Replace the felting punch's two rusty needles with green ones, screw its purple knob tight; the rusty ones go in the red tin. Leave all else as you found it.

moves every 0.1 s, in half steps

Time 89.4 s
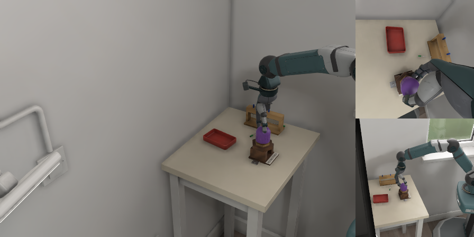C531 R565703563499580440501560580051t515513624i521579625m504579625e622618504

R496500499500476500500t500507500
R492502497500458500500
R491502497500442500500
R487502494500422500500
R487502489500404500500
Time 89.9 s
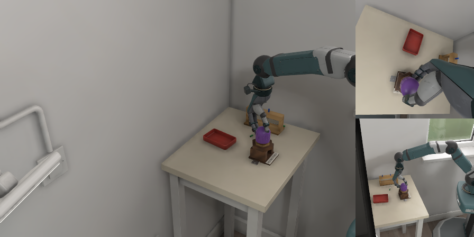C531 R564703562529580448460560570050t515513624i521578626m504579626e619621505

R487502487498396499500
R490502484498400499500
R494502485500414500500
R496502486500432500500
R499502491498452499500
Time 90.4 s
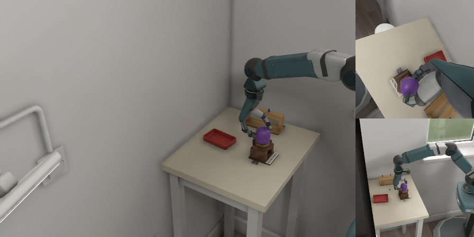C531 R563703561558580484423560522050t514513624i521578626m504579626e615622504

R500502494500472500500t501505500i500497500m500498500
R501502496502486501500t500502500i500499500m500499500
R503500497503496503500t500499500i500502500m500501500
R505500497511500512500t500497500i500504500m500504500
R506500496522500522500t500495500i500506500m500506500
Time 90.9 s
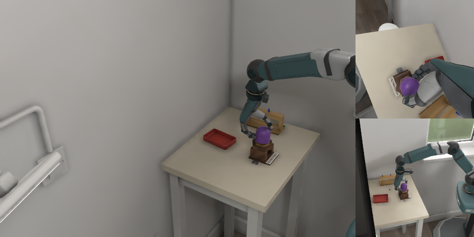C531 R563703560554584495418554518055t514510624i521580626m504580626e617619501

R509500492532500532500t501494500i500507500m500507500
R509500490540500538500t501497500
R511500491543500542500
R511502493543500542500t501505500i500496500m500495500
R508504494537498533500i500496500
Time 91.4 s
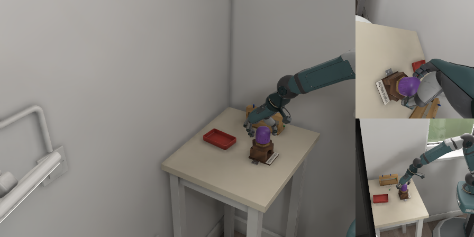C531 R565704560523593529406513531060t515509624i521584626m504584626e632607485

R506504496527498526500t501505500
R503502497518500516500t500505500i500496500m500494500
R501502498508500509500t500504500i500495500m500494500
Rt500504500m500494500
R500502500500500500500t500504500i500495500m500499500
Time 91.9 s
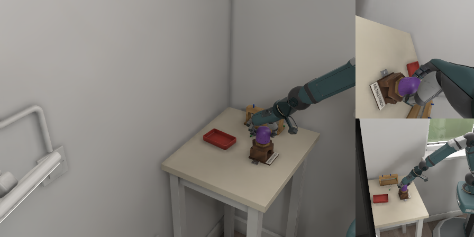C531 R565704559513591539405500531048t515514624i521578626m504576626e636605481

Rt500499500i500494500
hold
Rt500503500i500498500m500497499
Rt501509499i500497499m500496499
Rt501512499i500494499m500495499
Ri500493499
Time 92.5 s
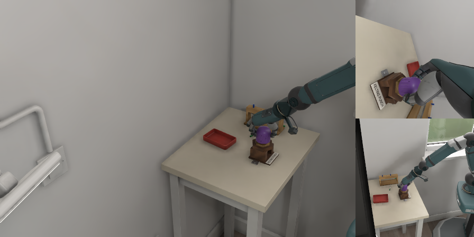C531 R565705559513591539405500531045t515516624i521575625m504576625e636605481

R500498500t500513498i500491498m500494498
R500490500t501515497i500489498m501493498
R500484500t501516497
R500488500
hold
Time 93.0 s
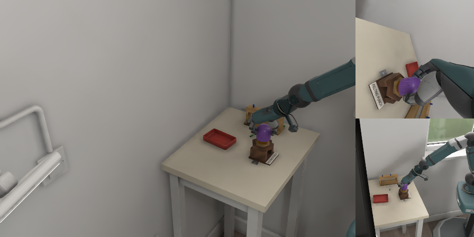C531 R565702559513591539405500531044t515516624i521574625m504575625e637604480

hold
hold
R500478500
R497460495500498500500
R489466482500494500500
R480484466500492500500
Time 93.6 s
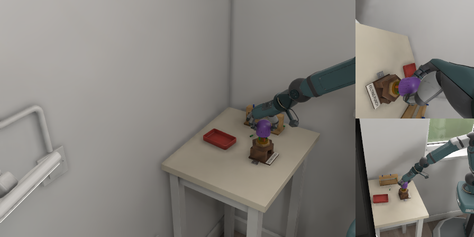C531 R564697558512591539404500529044t515516624i521574625m504575625e639603477

R466496444500486500500
R455500426500480500500
R448502415500478500500
R448508415500478500500
R458522429499482502500
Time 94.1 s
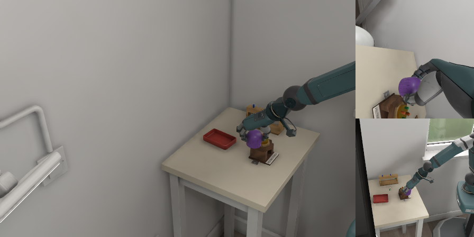C531 R552697540506591541401500513044t515516624i521574625m504575625e640603473

R468540450499488502500
R479564468498492499500
R487582481
R494584492
R499574496
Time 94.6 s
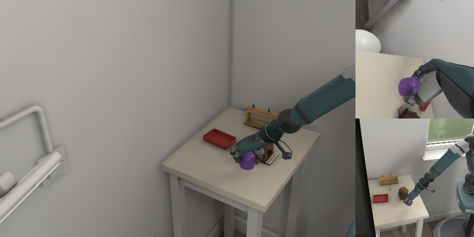C531 R547714532503591541400501506044t515516624i521574625m504575625e630605477

R501554498
R501534498t501512499i499492499m500495500
R500514500t500504500i500497500m500498500
R500504500t500499500i500501500m500501500
Rt500497500i500503500m500503500
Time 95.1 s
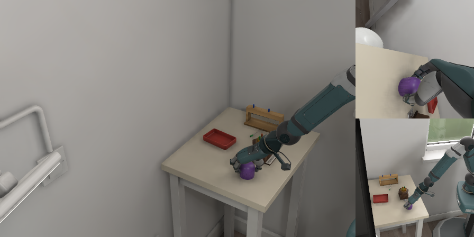C531 R547722532503591541400500506046t515514624i521575626m504575626e625608480

Rt500495500i500505500m500505500
Rt500492500i500511500m500510500
Rt500495500i500508500m500508500
hold
hold
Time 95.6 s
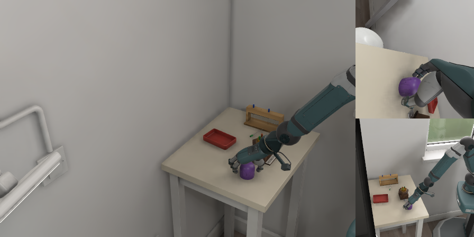C531 R547723532503591541400500506063t515508624i521585625m504585626e625608480

hold
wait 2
R500470500t500491500i500509500m500509500
R500442500
R502424501499502502500t500493500
R503424505497506501500
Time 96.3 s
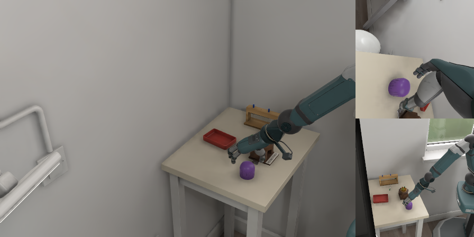C531 R547710532502591541400499507079t515500624i521594626m504594626e631605477

R508440515491514501500
R513462525486522504500
R515478530485526506500
R517486533485526506500
R518488533484528505500
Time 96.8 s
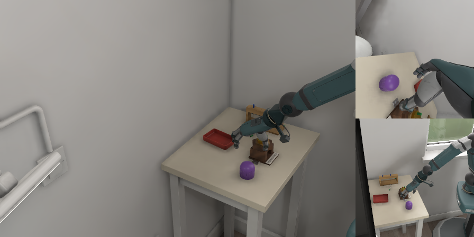C531 R551702538506596528404498528080t515499624i521594626m504594626e637603475

R518488533484528505500
R520488534485530506500
R520488534485530508500
R518488533485528508500
R518490533485528506500
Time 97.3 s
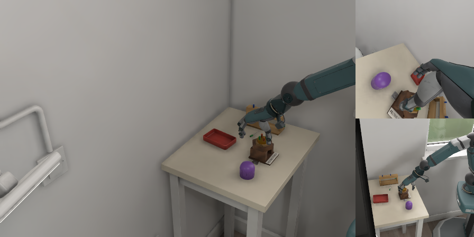C531 R556699546505599512416498554080t515499624i521594626m504594626e637604476

R519490532485528506500
R520490530487526506500
R515492524492520506500
R513494519494514504500
R507496511496508501500
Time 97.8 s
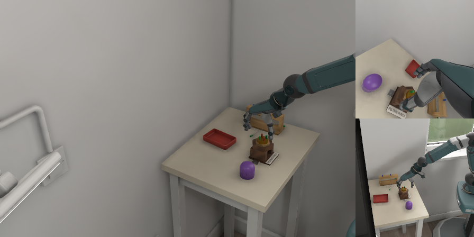C531 R560697552501600502428500569080t515499624i521594626m504594626e638604478

hold
R502500501500500500500
hold
hold
hold
Rt500499500i499502500m500494499
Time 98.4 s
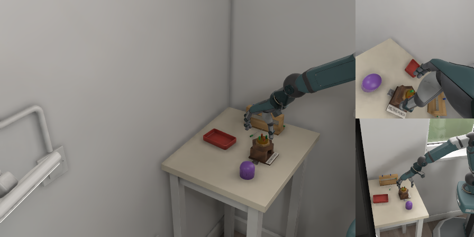C531 R560697552501600501428500569080t515499624i521594626m504594626e638604478

Rt500495500i497506500m500476492
Rt500491499i495509499m501455471
Rt500490498i495509498m502458456
Rm502476461
Rt500496499m501492476
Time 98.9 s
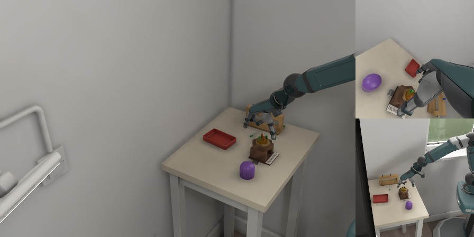C531 R560697552501600501428500569072t515489623i516605624m506545581e638604478

hold
Rm500498495
hold
hold
hold
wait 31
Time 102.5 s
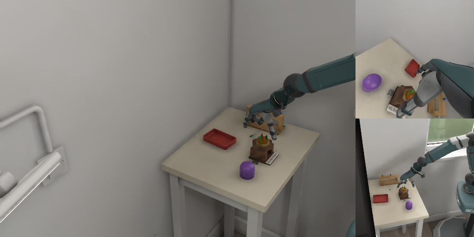C531 R560697552501600501428500569072t515487623i515606624m506543574e638604478

R509500505495514509500t501504501i500496501
R518502510492530518500t501518502i500482502
R525502513487540525500t500517502
R529500514486546529500t500514501i500486501
R533500515486548531500t500511500i500489500
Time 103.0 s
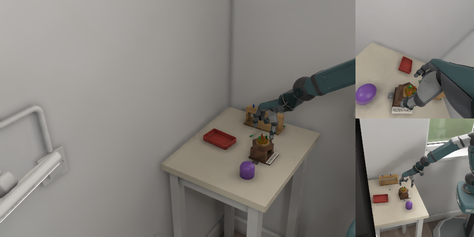C531 R564697554480598495454496589046t515505625i515587626m506543574e641603476

R535502516486548531500t500511500i500489500
R533502515487546532500t500512500i500490500
R532504513488542530500t500510500i500488500
R526502511490532524500t500509500i500487500
R518502508492524518500t500509500i500486500
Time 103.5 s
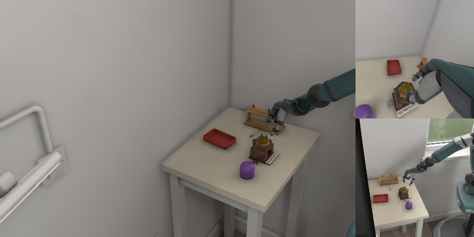C531 R571697557453588496490499600021t515520625i515569626m506543574e645602473

R511502506497514509500t500510500i500493500
R505500504499504504500t500511499i500494499
R502500501500500500500t500504499i501493498
Rt500504500i500498500
R498502499t500502499i500496499
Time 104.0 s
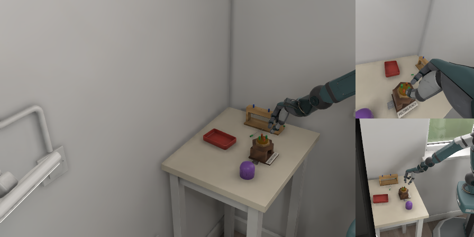C531 R572697558450587497494500600007t515530624i516560625m506543574e645602473

R490514499500498500500t501507498i501494498m500500497
R482526498500496500500t500501500i500499500m500501500
R484522499t500503500i500498500m500500499
Rt500502500i500499500m500500497
Rt499499501i499504501m500500501
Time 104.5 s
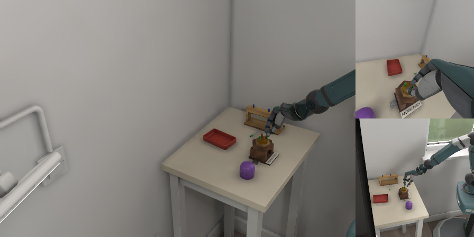C531 R569701557451587496492500600000t516535624i516556624m506543571e643603476

R500500500m500500502
R494514500500498500500m500500502
R487526500m500500501
R489530501500498500500
R496526499t500507500i501495500
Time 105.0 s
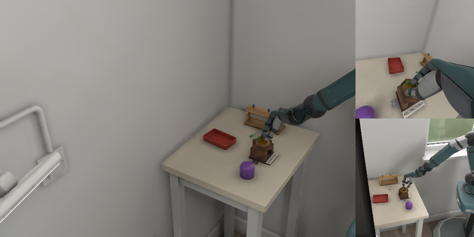C531 R567706557451587496491500600005t515532625i515561626m506544574e640604479

R501514498
Ri500494500
R500500500t500506500i500494500
Rt500503499i500497499
Rt501504498i501496498m500500498
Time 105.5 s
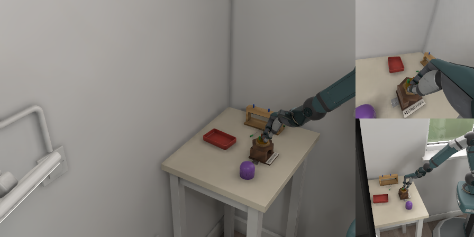C531 R567707557451587496491500600000t515538625i516556627m506543574e639604480

Ri501495497m500500497
Ri501498498m500500497
R500498500t500504499m500500497
R498486499501496496500
R497476501503490491500
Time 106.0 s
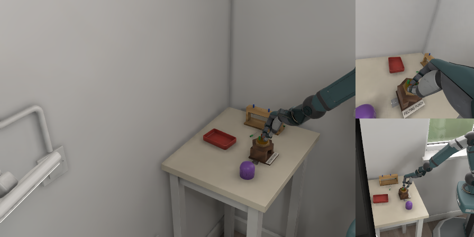C531 R567706557453588495489500599000t515538624i517556626m506544570e640604480

R496478501505478478500
R494486500509466467500
R493492502510458463500
R493492502512456464500
R492492499515452467500
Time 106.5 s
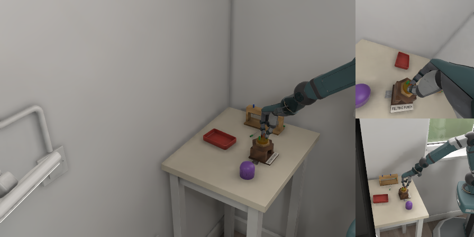C531 R567703558483598493456499590000t515538625i517556625m506544570e639604480

R493494496519452468500
R493494496520450471500
R495494496521450473500
R496494494525450477500
R496496492528452480500
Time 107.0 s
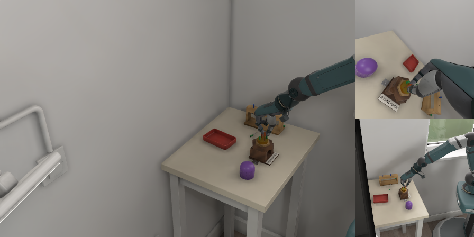C531 R566701557509599512420499560000t515538625i517556625m506544570e638604480

R496496492532452481500
R498496493535454484500
R501496492536456487500
R501498492538460487500
R500500494533466490500
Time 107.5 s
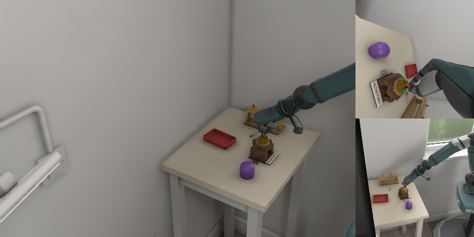C531 R566700557510587548403499523000t515540624i517554625m506544569e640603476

R500500494524476491500
R501500496514486496500
R500500500504496499500
R500500500
hold
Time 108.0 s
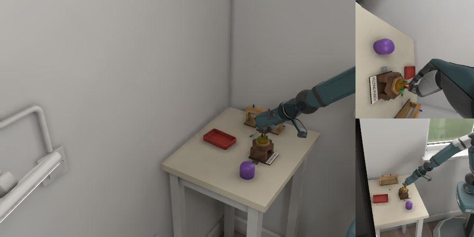C531 R566700557508582556401500515000t515540624i517554625m506544569e641603475

R500496500t501502499i500498499
R500478500t501503499i500497499m500500499
R500458500t500504499i500497499m500500498
R503442499t500504499i500497499m500500497
R500434500t500502501i500499501m500500506
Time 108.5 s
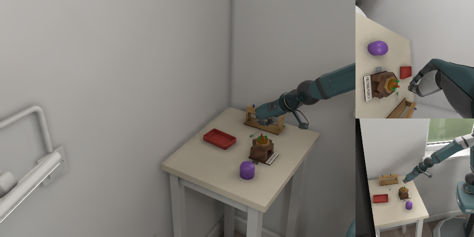C531 R566690556508582556401500515000t515541624i517553624m506544567e644602472

R499448502
Ri500498501m500500506
R499496502t501504499i501497499
Rt501510497i502491497m500500498
Rt501509497i501492497m500500497
R502502501494508506500t500506498i500495498
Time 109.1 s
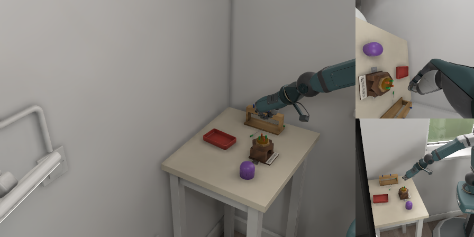C531 R566685557508582556401500515000t515543625i517553626m506543572e646602470

R503506503485520514500t500498499i499501499m500500501
R504510506477532520500t500491500i499508500
R506512506471540524500t500489500i499509500m500500503
R508512507470542528500t500491500
R508512507470544528500
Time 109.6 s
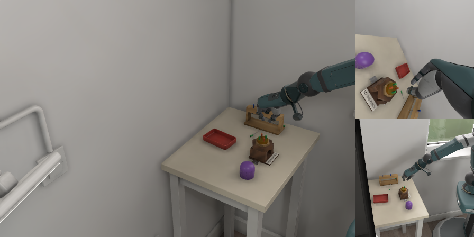C531 R567688557504594535411488544004t515533624i516561625m506543574e646602471

R510514508470544528500
R510514508470544528500t501500500
R511514506472544529500
R511514506472544529500
R513516506472544529500
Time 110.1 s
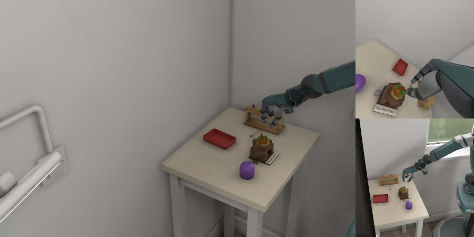C531 R569692557487599509441485580006t515532624i515562625m506544575e645602473

R513516504472546529500
R513516504472544529500
R511516504474542527500
R509514503480534523500
R508510503484526516500
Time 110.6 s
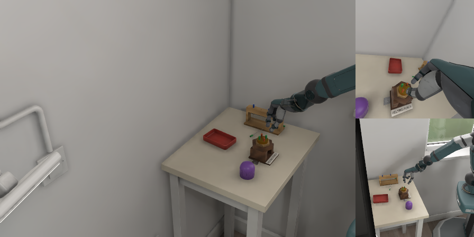C531 R571696558463593495479496598006t515532624i515562625m506544575e645602474

R506506502491516510500
hold
hold
R492514499500498500500
R482528496500496500500
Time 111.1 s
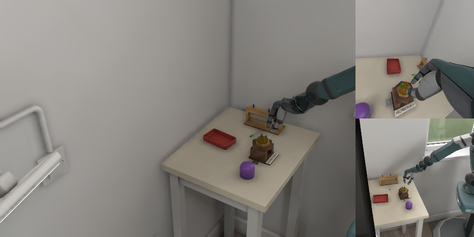C531 R570698558459591494486500599006t515532624i515562625m506544575e644602475

R486522498
R494510498
R492514497
R488526498500498500500
R490530499
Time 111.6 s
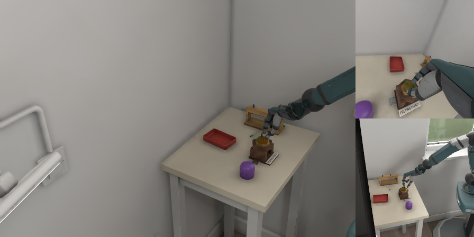C531 R567704557459591493484500599006t515532624i515562625m506544575e641603479

R496524499
R500514500
hold
R500500500
Rt500505500i501496500
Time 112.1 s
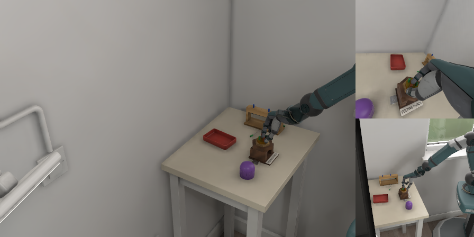C531 R567707557459591493483500599006t515532624i515562625m506544575e639604480

hold
Ri500496500
Rt500504500i500496500
Rt500504500i500496500
Ri500496500
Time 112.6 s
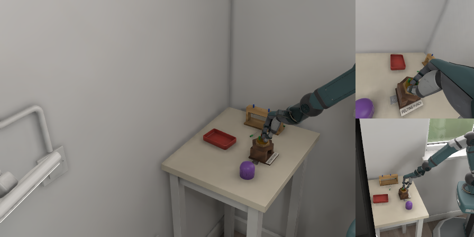C531 R567707557459591493483500599000t516538625i516557626m506544575e639604480

Rt500501499i501497499
Rt500506498i501492497m500500498
Rt501511496i502487495m500500497
Rt501513495i502487495
Ri502487495m500500497
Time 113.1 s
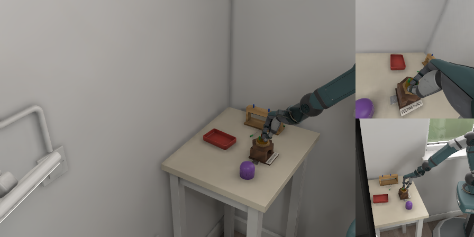C531 R567707557459591493483500599000t515539624i516555625m506544572e639604480

Rm500500497
Rt501508498i502491497m500500497
Rt501504499i501494498m500500497
Rm500500497
Rt501505498m500500497
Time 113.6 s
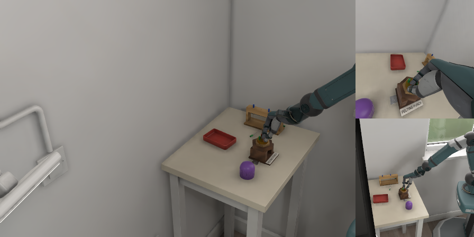C531 R567707557459591493483500599000t515538624i516556625m506544567e639604480

R500496500m500500497
R500480500
R500458500
R500440500
R500432500
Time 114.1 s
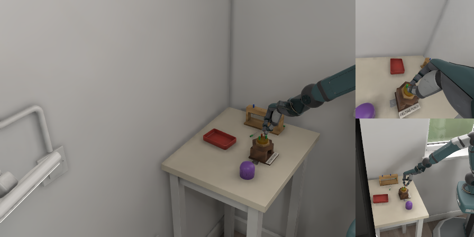C531 R567697557459591493483500599000t515538624i516555625m506544565e642603476

R500428500
R500428500
R497438501501498498500
R492454504503494497500
R482476509509486492500
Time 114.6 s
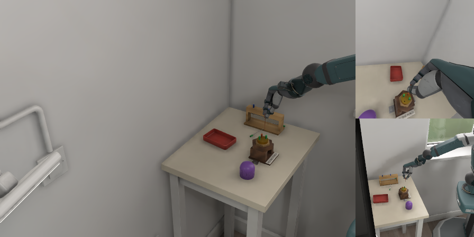C531 R566682558460592494480498598000t515538624i516555625m506544565e647602470

R472490514516476489500
R458498520524466485500
R448498525530460480500
R442500529533456477500
R440502529538454475500t501507498m500501500
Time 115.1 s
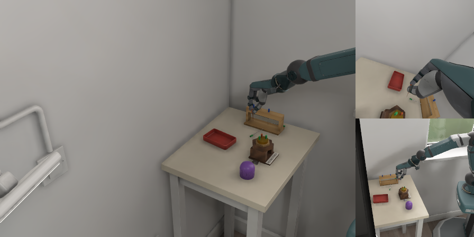C531 R554681565479597507446482582000t515538624i516555625m506544565e640603478

R440508529540454475500t501509498i501492498m500501499
R441516527540456475500t502510497i502491497m500501498
R440534529540456475500t502511497i502489496
R439552526540456475500t502512496i502487495
R441568527542458476500
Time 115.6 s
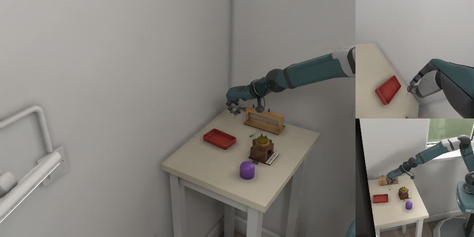C531 R539690574493593537414476544000t516539624i516555625m506545563e628609488

R443574527544458476500
R445576526544460475500
R448572525541464478500
R456560519533472482500
R468544513525480487500
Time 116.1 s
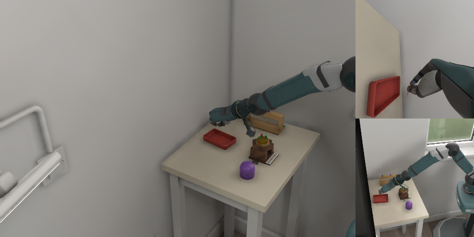C531 R525707582495575566401487507000t516539624i516555625m506545563e613620499

R485520506515490494500t501511496i502490496
R496506501505496497500t501507498i501494498m500500499
Rt501505498i501495498m500500501
hold
R500504500
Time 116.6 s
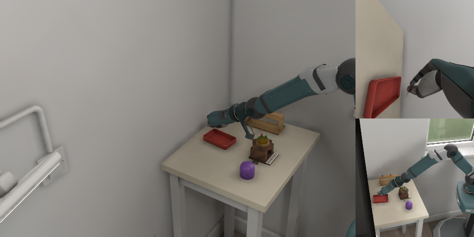C531 R524709583494573569401489504000t516538624i516556625m507545564e611622500

R500518500m500499501
R502534501
R503542499
R501540498
R500532500
